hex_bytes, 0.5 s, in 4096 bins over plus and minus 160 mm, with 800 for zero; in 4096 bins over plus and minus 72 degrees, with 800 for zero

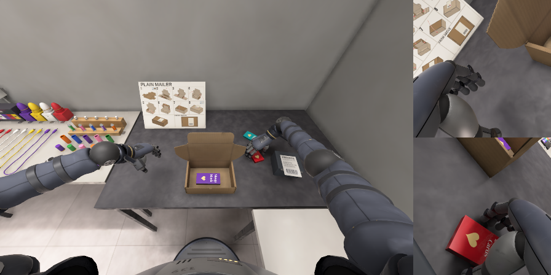R 284 655 455, 0 100 0, -95 0 -31, 79, tips 15 0 125, 21 94 125, 4 94 125, -13 95 122, -28 96 107. L -243 530 328, 0 100 0, -41 0 -91, 70, tips 15 -4 124, 21 -89 126, 4 -89 125, -12 -90 122, -28 -92 108. Base. Head 0 48. Camera 673, 0 74 67, 100 0 0

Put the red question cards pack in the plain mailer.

8008008008008008006DD7FF88C80080074B8017FF755801800758801800771818800800800800800800465800800800800800800800800800800800800800800800800800800800800
